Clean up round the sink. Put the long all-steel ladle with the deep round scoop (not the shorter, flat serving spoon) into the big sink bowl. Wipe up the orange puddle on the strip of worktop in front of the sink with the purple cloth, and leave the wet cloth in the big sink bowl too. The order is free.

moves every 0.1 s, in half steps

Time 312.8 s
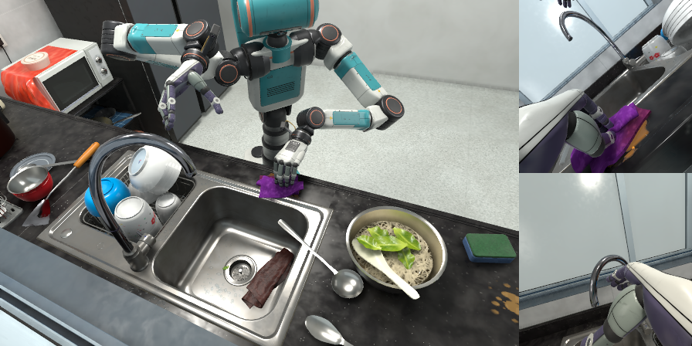C546 R456603397537555426420478444093t515490622i521603619m504605623r487605619l472601598e389596487 L499691425475589462549546574001t516463622i522447620m504447624r488452620l472450606e598683491

L443500528
L444502529
L460500537e470510489
L479500545
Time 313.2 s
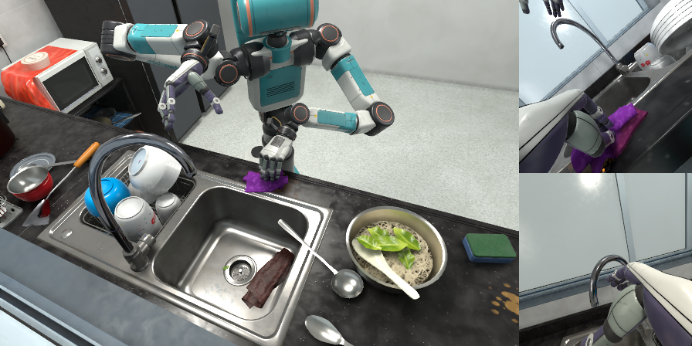C546 R456603397537555426420479444093t515490622i521603619m504605623r487605619l472601598e389596487 L488691433475589462549546574000t516462622i522447621m506447624r488452620l472450606e589686487

L508500543
L531500535
L550500510
L558500486
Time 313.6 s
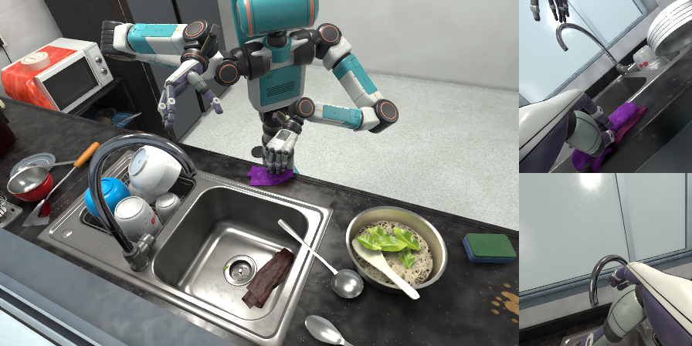C546 R456603397537555426420479444093t515490622i521603619m504605623r487605619l472601598e389596487 L495691437475589461549546574000t517462622i522446621m507447624r488452620l472450606e594687492

L564504473
L565504469
L563502468
L563504468e548468525
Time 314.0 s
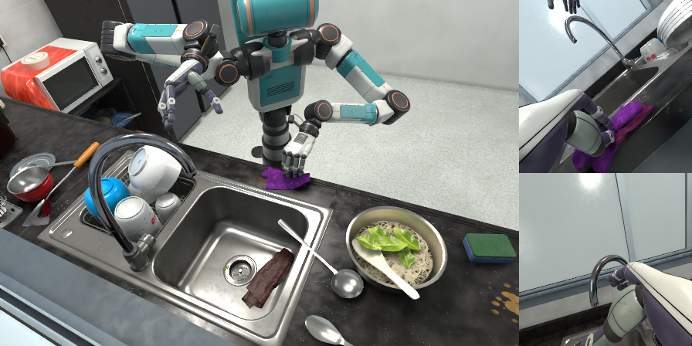C546 R456603397537555426420479444093t515490622i521603619m504605623r487605619l472601598e389596487 L508691432475589462549546574000t517462622i522446621m507447624r488452620l472450606e605683498

L555504463
L543504460
L509502473
L470500494
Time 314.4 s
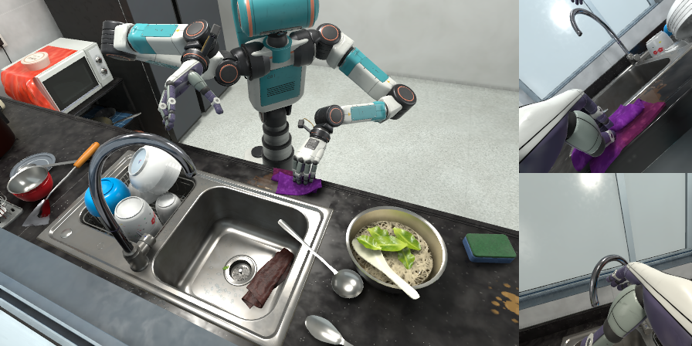C546 R456603397537555426420478444093t515490622i521603619m504605623r487605619l472601598e389596487 L513691425475589462549546575000t517462622i522446621m507447624r488452620l472450606e610678499

L447500512
L442500523
L443500528
L443500526
